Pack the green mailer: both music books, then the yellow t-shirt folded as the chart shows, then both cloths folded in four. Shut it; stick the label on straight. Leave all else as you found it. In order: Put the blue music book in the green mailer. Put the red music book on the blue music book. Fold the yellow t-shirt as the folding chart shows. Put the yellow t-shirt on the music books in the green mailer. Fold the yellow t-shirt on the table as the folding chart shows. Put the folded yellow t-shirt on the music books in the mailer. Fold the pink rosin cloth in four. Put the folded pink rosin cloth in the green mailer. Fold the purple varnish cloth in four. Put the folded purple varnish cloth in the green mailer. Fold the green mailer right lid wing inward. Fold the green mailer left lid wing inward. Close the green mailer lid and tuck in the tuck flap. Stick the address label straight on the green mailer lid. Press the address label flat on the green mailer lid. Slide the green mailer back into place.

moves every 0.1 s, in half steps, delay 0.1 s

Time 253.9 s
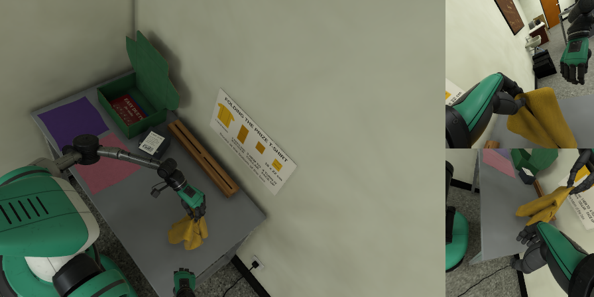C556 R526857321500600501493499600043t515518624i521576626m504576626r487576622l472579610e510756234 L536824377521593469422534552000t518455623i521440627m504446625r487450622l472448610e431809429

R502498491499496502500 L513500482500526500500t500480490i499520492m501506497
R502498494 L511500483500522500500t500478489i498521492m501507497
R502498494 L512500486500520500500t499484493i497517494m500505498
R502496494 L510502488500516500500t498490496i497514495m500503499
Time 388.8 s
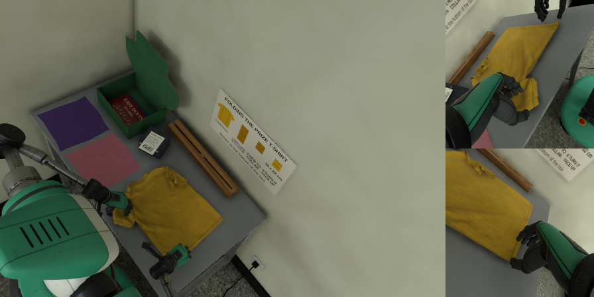C556 R521878355496600508570497572042t515518624i521575625m504575625r487576622l472577610e541818256 L460878395492599490403490478044t515482624i521424625m504424625r487423621l473421609e367791419

R498526499 L499522489
R498528499 L498520493
R500524500 L498514496
R500516500 L500510497
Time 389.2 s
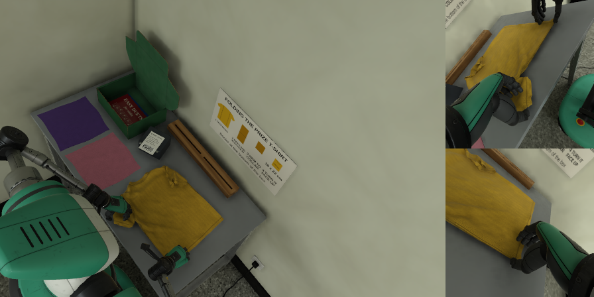C556 R521884355497600508570497571042t515518624i521575625m504575625r487576622l472577610e539820256 L459882393492599490403490478044t515482624i521424625m504424625r487423621l473421609e368794420

R500508500
L500502500
hold
hold
L498500499502500494500
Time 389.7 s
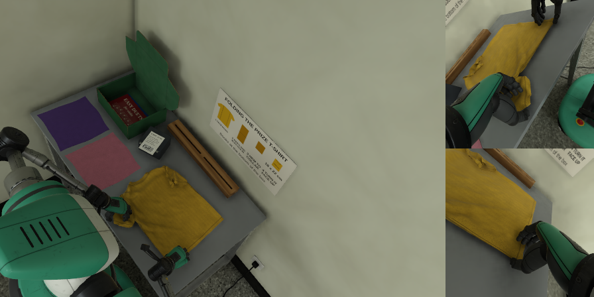C556 R521885355497600508570497571042t515518624i521575625m504575625r487576622l472577610e539820256 L459883393492599490403490478044t515482624i521424625m504424625r487423621l473421609e368794420

R500504500 L496502499504500483500
L496504499504500477500
Rm500501500 L497506497
R500504500 L500506497
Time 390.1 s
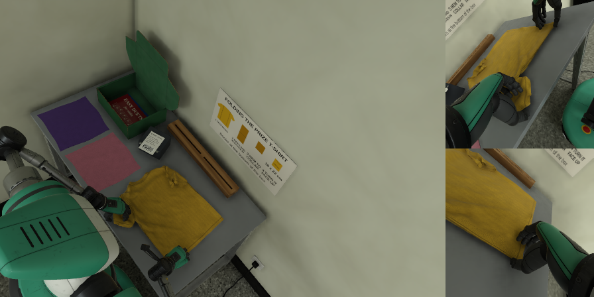C556 R521885355497600508570496571042t515518624i521575625m504575625r487576622l472577610e539820256 L459884393503600492403502478044t515482624i521424625m504424625r487423621l473421609e366792419

L500506500
R502506501t500501500r500495500l500496500 L502504501r500505500l500504500
R503506503t501510499i499495499m500498500r500494500l500495500 L506502502t500493500i500504500m500502500r500506500l500506500
R506504505t502522495i499489498m500495499 L509500502t500498500i500502500r500501500l500501500
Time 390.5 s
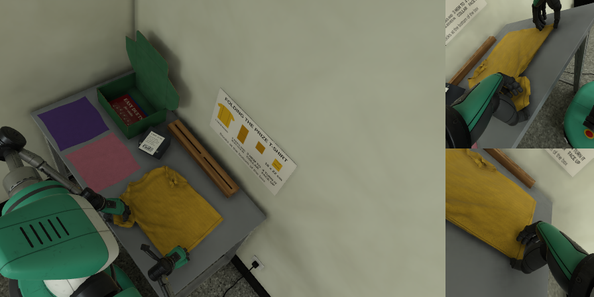C556 R521885355497600508570497571042t515518624i521575625m504575625r487574622l472575610e539820256 L459885393504600492403502478043t515482624i521424625m504424625r487426621l473423609e366793419

R508504506t503533490i499484496m500492498 L510500503t500496500i500505500m500504500r500503500l500504500
R508504506t503529489i500484496m500491498r500497500l500496500 L510500503t500497500i500505500m500504500r500505500l500504500
R506502505t502518493i500488497m500492499r500495500l500495500 L509502502m500504500r500505500l500504500
R506502505t501509497i500491498m500493500r500494500l500494500 L507502501t500492501i500505500m500508501r500505500l500504500
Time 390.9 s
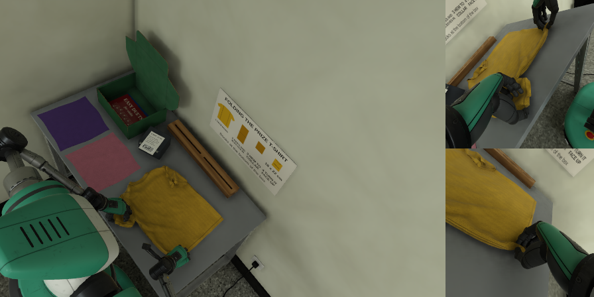C556 R522886356497600508570497571002t517547617i521561622m504566622r487569622l472571610e539821257 L461885393504600492403502478032t515477624i521430625m504430624r487431621l473428609e367794419

R506502505t501510497i499489498m500494500r500495500l500495500 L509502502t500492500i500505500m500503501r500505500l500505500
R506504505t501512495i499488496m500494499r500495500l500495500 L509504502t500490500i500509500m500507501l500510500
R506504505t501513494i499486495m500494499r500495500l500495500 L509504502t500496500i500505500r500505500l500505500
R506504505t501514494i500485495m500494499l500496500 L507504501t500497500i500505500m500503501r500505500l500506500
